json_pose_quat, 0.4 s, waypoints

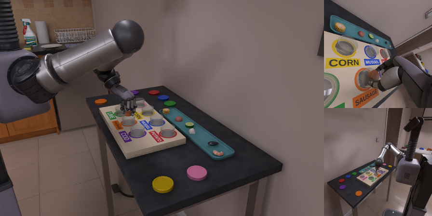R 376 -139 932, 0 0 -100, 36 -93 0, 14, tips 12 21 104, 12 57 105, 5 37 57, -8 34 51. Base. Camera -124 -900 1336, 61 69 -40, 74 -67 -2
{"arm": {"position": [0.376, -0.139, 0.932], "rotation": [0.001, 0.983, 0.185, 0.002], "gripper": 0.014, "thumb": [0.012, 0.021, 0.104], "index": [0.012, 0.057, 0.105], "middle": [0.005, 0.037, 0.057], "ring": [-0.008, 0.034, 0.051]}, "base": [0.000, 0.000, 0.000]}

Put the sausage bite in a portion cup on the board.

{"arm": {"position": [0.377, -0.138, 0.929], "rotation": [0.000, 0.983, 0.185, 0.002], "gripper": 0.000, "thumb": [0.013, 0.024, 0.104], "index": [0.013, 0.053, 0.105]}}
